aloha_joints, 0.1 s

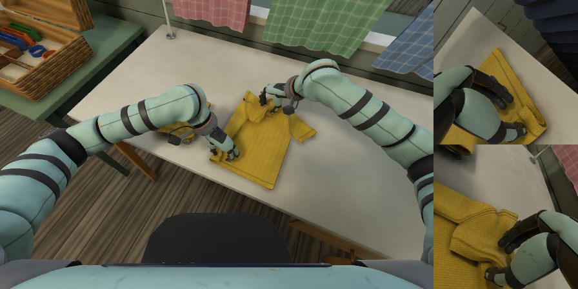R joints 44 52 -37 108 75 -77 39, 519 -171 887, 0 0 -100, 83 56 0, 30, tips 13 18 105, 18 61 105, 4 61 105. L joints 56 32 -55 108 107 -86 -15, 350 -15 868, 0 0 -100, 40 91 0, 29, tips 13 -19 105, 18 -60 105, 4 -60 105. Torso joints 243. Base. Head 0 54. Camera 129 0 1349, 47 0 -88, 0 -100 0
[0.973, 0.562, -0.967, 1.889, 1.870, -1.505, -0.259, 0.36, 0.013, -0.019, 0.105, 0.018, -0.060, 0.105, 0.004, -0.060, 0.105, 0.773, 0.902, -0.642, 1.881, 1.313, -1.349, 0.687, 0.37, 0.013, 0.018, 0.105, 0.018, 0.061, 0.105, 0.004, 0.061, 0.105, 0.243, 0.000, 0.000, 0.000, 0.000, 0.950]

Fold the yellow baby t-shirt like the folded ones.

[0.982, 0.498, -0.980, 1.887, 1.824, -1.512, -0.198, 0.45, 0.013, -0.015, 0.105, 0.018, -0.064, 0.105, 0.004, -0.064, 0.105, 0.787, 0.957, -0.617, 1.912, 1.412, -1.360, 0.632, 0.45, 0.013, 0.014, 0.105, 0.018, 0.063, 0.105, 0.004, 0.063, 0.105, 0.243, 0.000, 0.000, 0.000, 0.002, 0.948]
